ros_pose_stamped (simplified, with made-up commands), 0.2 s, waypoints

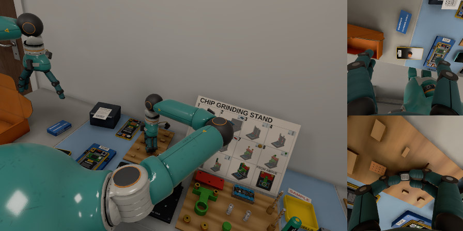R 515 -195 13, 0 0 -100, -88 -47 0, 16, tips 0 -17 130, 12 16 130, -12 16 131. L 436 213 242, 0 0 -100, 0 -100 0, 126, tips 0 75 145, 12 -74 147, -12 -74 147. Base. Camera -237 -314 687, 84 4 -54, 14 -98 16
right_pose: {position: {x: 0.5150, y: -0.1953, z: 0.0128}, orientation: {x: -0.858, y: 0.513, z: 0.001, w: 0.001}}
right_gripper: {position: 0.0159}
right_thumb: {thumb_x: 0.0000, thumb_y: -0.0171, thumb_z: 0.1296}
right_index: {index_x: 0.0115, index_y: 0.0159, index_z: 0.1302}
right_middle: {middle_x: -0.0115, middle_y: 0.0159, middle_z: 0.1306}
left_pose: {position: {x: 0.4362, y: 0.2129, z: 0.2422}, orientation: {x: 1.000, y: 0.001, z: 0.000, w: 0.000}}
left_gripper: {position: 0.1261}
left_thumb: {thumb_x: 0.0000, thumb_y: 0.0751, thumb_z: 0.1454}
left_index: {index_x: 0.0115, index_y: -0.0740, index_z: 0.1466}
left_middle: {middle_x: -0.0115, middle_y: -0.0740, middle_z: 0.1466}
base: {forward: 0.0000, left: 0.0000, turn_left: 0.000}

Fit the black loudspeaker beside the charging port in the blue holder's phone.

right_pose: {position: {x: 0.5126, y: -0.1928, z: 0.0361}, orientation: {x: -0.858, y: 0.514, z: 0.000, w: 0.002}}
right_gripper: {position: 0.0010}
right_thumb: {thumb_x: 0.0000, thumb_y: -0.0113, thumb_z: 0.1266}
right_index: {index_x: 0.0115, index_y: 0.0127, index_z: 0.1285}
right_middle: {middle_x: -0.0115, middle_y: 0.0107, middle_z: 0.1287}
